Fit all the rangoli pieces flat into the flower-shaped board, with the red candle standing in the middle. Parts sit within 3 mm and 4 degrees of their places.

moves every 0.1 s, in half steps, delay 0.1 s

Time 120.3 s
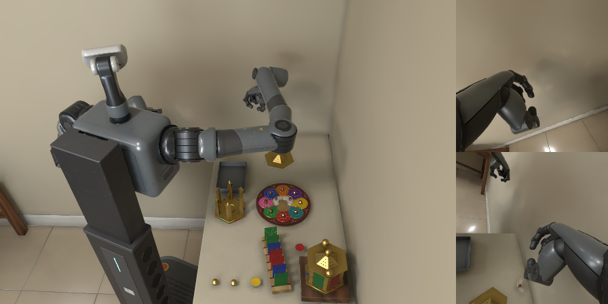C542 R513758602500600500432500573009t518529607i526565609m506544575r487540566e529709498 L394783614500600500507500400010t517472607i526436609m506456575r487459566e319762548

hold
hold
R520500491500518500500 B500500500
R539500482500538500500
R552502476500550500500
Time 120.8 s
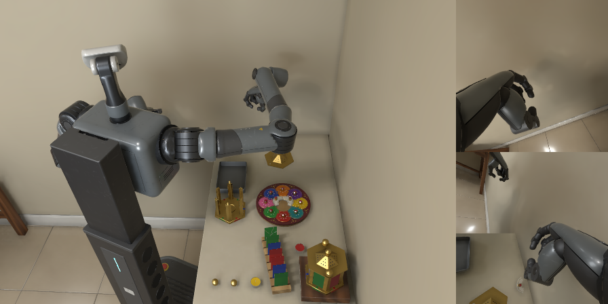C542 R517758601500600500442500582009t518529607i526565609m506544575r487540566e530708493 L394783614500600500507500400010t517472607i526436609m506456575r487459566e319762548

R556504476500558500500
R553506484500564500500
R548508493500566500500
R542514501500568500500
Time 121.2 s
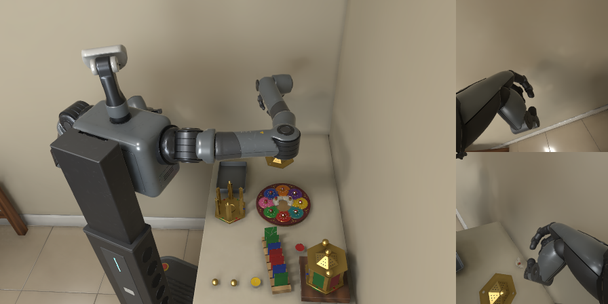C542 R529759597500600500485500599009t518529607i526565609m506544575r487540566e531704484 L394783614500600500507500400010t517472607i526436609m506456575r487459566e319762548

R537518508502568500500
R527524518502568500500
R520530525500568500500
R515540535500568500500
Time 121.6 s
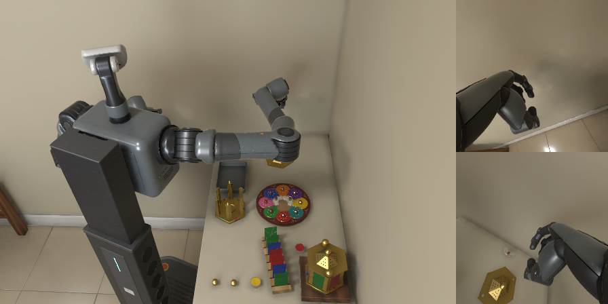C542 R535763599500600500529500596009t518529607i526565609m506544575r487540566e530709486 L394782614500600500507500400010t517472607i526436609m506456575r487459566e319762548

R507550544500568500500e486552565
R500568551500568500500e477556583
R493582556500564498500
R488596553500556498500
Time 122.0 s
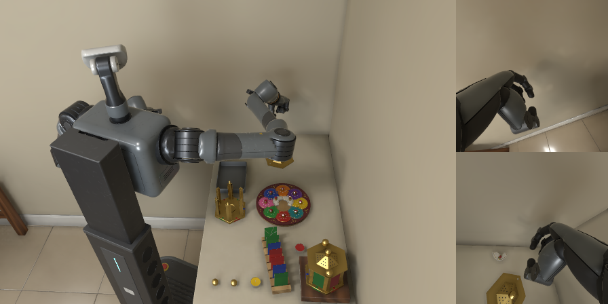C542 R536775609499600500571500570009t518528607i526565609m506544575r487540566e526721503 L394783614500600500507500400010t517472607i526436609m506456575r487459566e319762548

R487608545500544500500
R489610533500530500500
R493608521500520498500
R494592509500512498500e462534533
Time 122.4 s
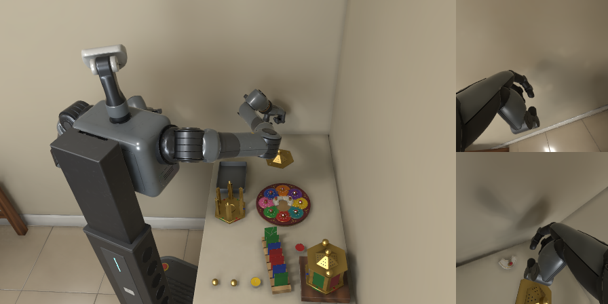C542 R534800618500600500589500545009t518528607i526565609m506544575r487540566e515734517 L394783614500600500507500400010t517472607i526436609m506456575r487459566e319762548

R495572503
R500538502
R498516498
hold
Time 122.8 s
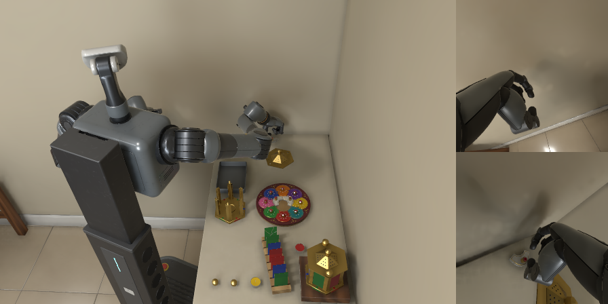C542 R534810619500600500590500543009t518528607i526565609m506544575r487540566e511737519 L394783614500600500507500400010t517472607i526436609m506456575r487459566e319762548

hold
R496516499
R492532499
R494534497
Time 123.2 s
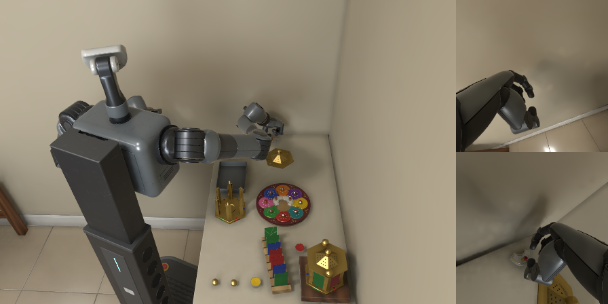C542 R533813618500600500590500543009t518528607i526565609m506544575r487540566e510738520 L394783614500600500507500400010t517472607i526436609m506456575r487459566e319762548

R498526500t500501500i500498500
R500518500t500503499i500497499m500500499
R498512500t500501500i500499500m500499500
Rt500503499i500497499m500500499
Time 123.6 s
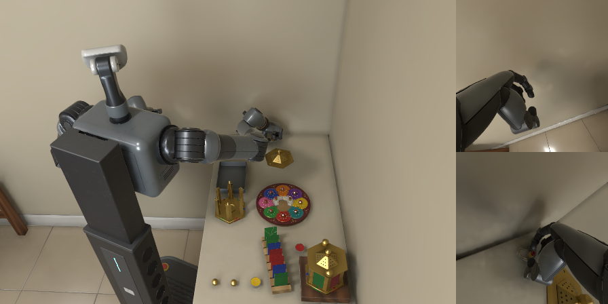C542 R533818618500600500590500543007t518530607i525562608m506544574r487540566e508740521 L394783614500600500507500400010t517472607i526436609m506456575r487459566e319762548

R500502500t500500501i500500501m500500501
Rt500501500i500498500m500501500
Rt500505499i499494498m500500498r500500498
Rt501510496i499490495m500500497r500500497
Rt501511496i499490495m500500497r500500497
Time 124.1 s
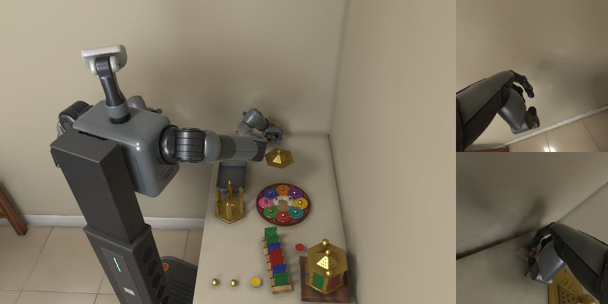C542 R533818618500600500590500543000t517534606i525558607m506544573r487540565e507740521 L394783614500600500507500400010t517472607i526436609m506456575r487459566e319762548

Ri499491495m500500497r500500497
Rm500500497r500500497
Rt502510496i499490495m500500497r500500497
Rm500500497r500500497
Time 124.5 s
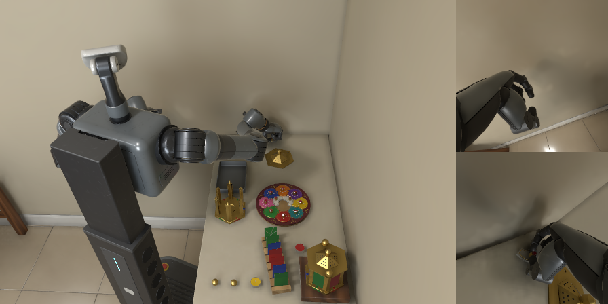C542 R533818618500600500590499543000t517535606i525558608m506544569r487540561e507740521 L394783614500600500507500400010t517472607i526436609m506456575r487459566e319762548

Ri499489495m500500497
R500496498m500500497r500501498
R502472498
R507442495m500500497r500501498
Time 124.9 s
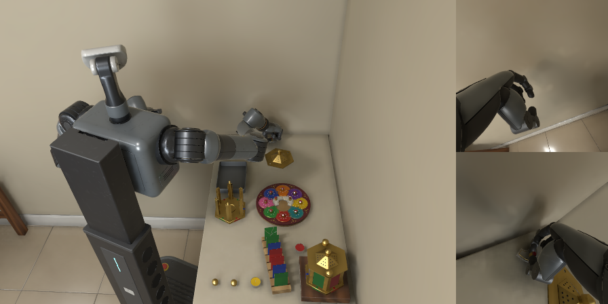C542 R533817618500600500590500543000t517535607i525557609m506544566r487541558e509740520 L394783614500600500507500400010t517472607i526436609m506456575r487459566e319762548

R528418478e548460467
R552412455498498502500
R571422434i499489493m500501500r500501499
R579442419500496500500
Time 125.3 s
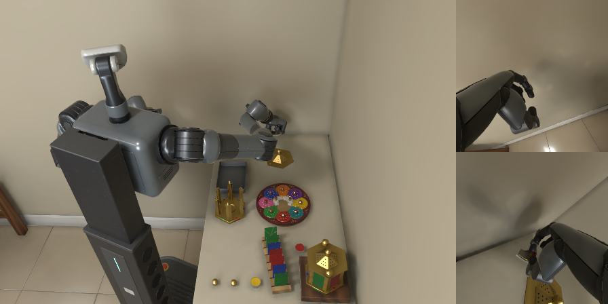C542 R542798609500600500590500544000t517535607i525557609m506544563r487542557e520731509 L394783614500600500507500400010t517472607i526436609m506456575r487459566e319762548

R583458408500496500500
R580466401500496500500e537452405
R569474393e530446401
R558482388500496500500
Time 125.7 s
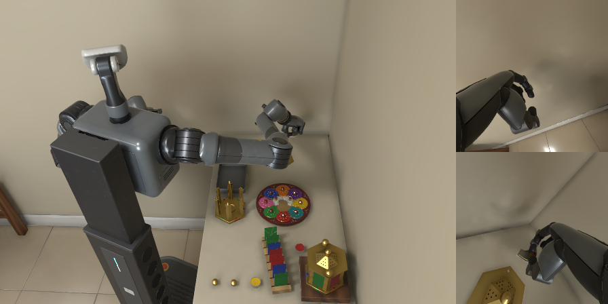C542 R559791588500600500589499546000t517535607i525557609m506545564r486542556e528721488 L394783614500600500507500400010t517472607i526436609m506456575r487459566e319762548

R545488380
R532492375500496502500
R512498374500496502500
R494500373498496500500
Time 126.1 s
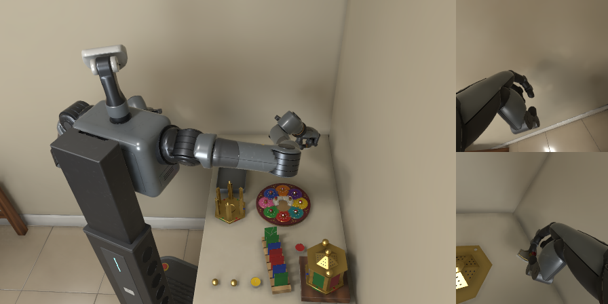C542 R566789561500600501587500549000t517535607i525557609m506545564r486542556e529707466 L394783614500600500507500400010t517472607i526436609m506456575r487459566e319762548

R473502374498496500500
R458506380500496500500
R445512386500496502500
R434520390500496502500
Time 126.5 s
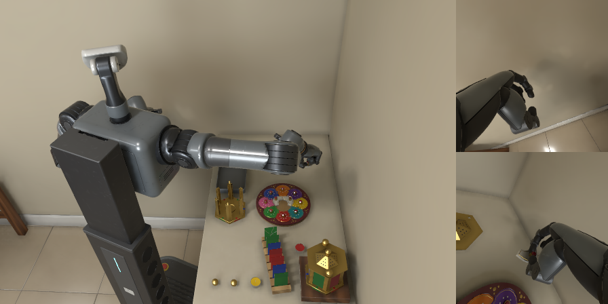C542 R558790535500600500585499552000t517535607i525557609m506545564r486542556e522685454 L394783614500600500507500400010t517472607i526436609m506456575r487459566e319762548

R425528397500496502500
R422540405
R426556418500498502500
R436568433
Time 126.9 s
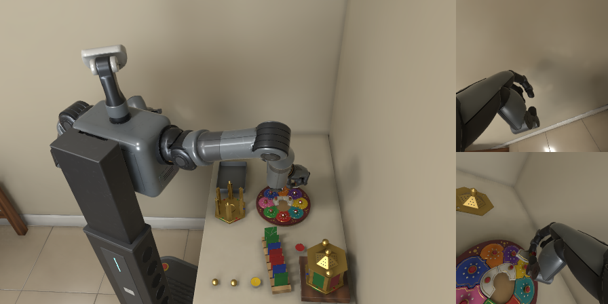C542 R541799515500600500584500554000t517535607i525557609m506545564r486542556e518676453 L394783614500600500507500400010t517472607i526436609m506456575r487459566e319762548

R460572459500498500500
R481566481
R495538495
hold
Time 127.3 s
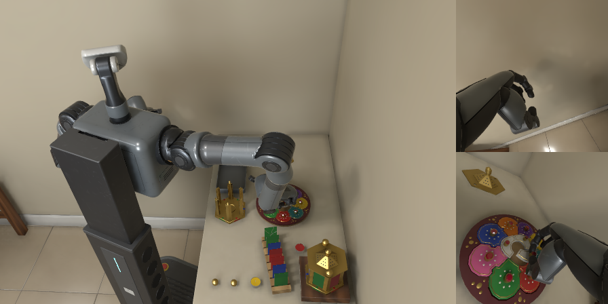C542 R536811509500600500584500554000t517535607i525557609m506545564r486542556e521687450 L394783614500600500507500400010t517472607i526436609m506456575r487459566e319762548

hold
R500498500
R500500500
R500506500502504498500
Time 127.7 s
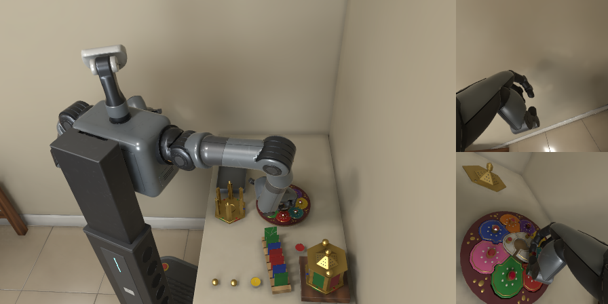C542 R536811509500600500584500555000t517535607i525557609m506545564r486542556e521687450 L394783614500600500507500400010t517472607i526436609m506456575r487459566e319762548

R500510502505506495500
R500510502505504495500
R500508502
R500506500
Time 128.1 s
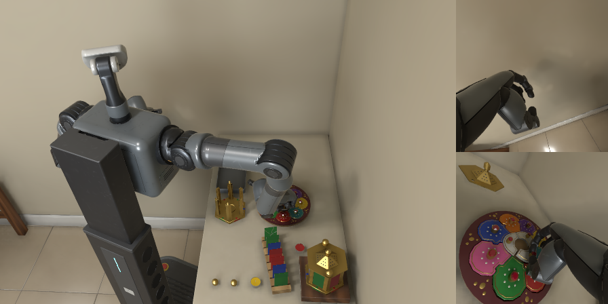C542 R536813509503600503585496552000t517535607i525557609m506545564r486542556e522690450 L394783614500600500507500400010t517472607i526436609m506456575r487459566e319762548

hold
R500500500
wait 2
R500500500
R500502500
